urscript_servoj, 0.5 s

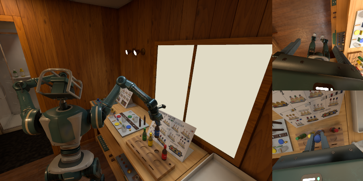R joints 151 33 65 105 -113 -62 -84, -7 -670 312, 16 -32 -93, -91 -42 -1, 20. L joints 136 30 -104 94 -50 98 -118, 400 117 434, 0 0 -100, 0 -100 0, 110. Torso joints 467. Base. Camera -795 -366 893, 93 -15 -34, -16 -99 0
servoj([2.6409, 0.5703, 1.1334, 1.8370, -1.9702, -1.0898, -1.4734]) # right
rq_move(208) # right
servoj([2.3776, 0.5292, -1.8231, 1.6429, -0.8746, 1.7053, -2.0680]) # left
rq_move(0) # left
set_torso([0.467])
set_base([0.000, 0.000, 0.0000])

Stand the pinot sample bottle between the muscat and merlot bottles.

servoj([2.6143, 0.8068, 1.2568, 1.8781, -1.6971, -0.9493, -1.7380]) # right
rq_move(255) # right
servoj([2.3787, 0.5296, -1.8228, 1.6427, -0.8745, 1.7063, -2.0685]) # left
